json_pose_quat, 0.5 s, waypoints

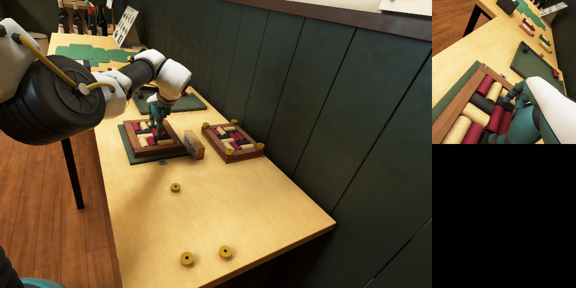R 475 -394 49, 1 1 -100, 86 51 1, 39, tips 15 10 124, 15 83 125, 6 44 70, -10 40 61, -22 39 55. Base. Camera -176 -564 430, 85 -4 -53, 5 -99 15
{"arm": {"position": [0.475, -0.394, 0.049], "rotation": [0.004, 0.495, 0.869, 0.005], "gripper": 0.039, "thumb": [0.015, 0.010, 0.124], "index": [0.015, 0.083, 0.125], "middle": [0.006, 0.044, 0.070], "ring": [-0.010, 0.040, 0.061], "little": [-0.022, 0.039, 0.055]}, "base": [0.000, 0.000, 0.000]}

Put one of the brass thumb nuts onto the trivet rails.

{"arm": {"position": [0.475, -0.394, 0.084], "index": [0.015, 0.084, 0.125], "middle": [0.006, 0.044, 0.074], "ring": [-0.010, 0.040, 0.065], "little": [-0.021, 0.039, 0.058]}}
